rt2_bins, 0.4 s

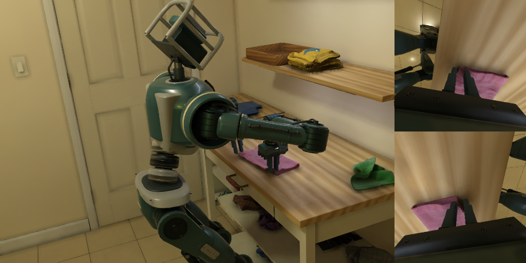R 362 -43 810, 5 14 -99, -99 -11 -7, 17. L 328 205 812, 9 -14 -99, 99 9 7, 18. Base. Camera -376 -1358 1524, 30 89 -33, 93 -35 -9

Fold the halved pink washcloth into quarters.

0 128 128 123 128 130 128 216 128 128 123 129 128 128 214 128 128 128
